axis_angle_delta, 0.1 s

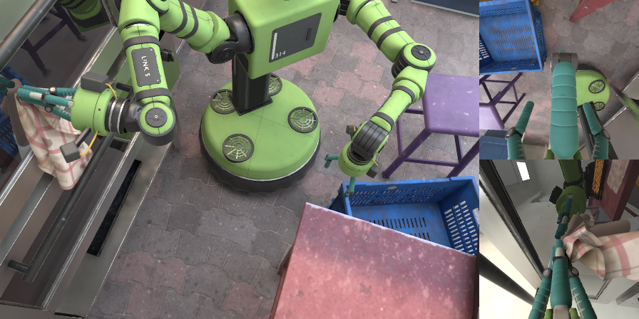R 251 -647 1116, -58 -80 16, -44 15 -88, 3. L 513 -28 668, 0 0 -100, 0 -100 0, 102. Camera 751 -488 1639, -39 20 -90, 44 90 1

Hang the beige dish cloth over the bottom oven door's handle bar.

right position: -0.1 0.0 -1.4; rotation: 0.23 -0.97 0.00 0.4; gripper: 0.0
left position: 0.0 0.0 0.0
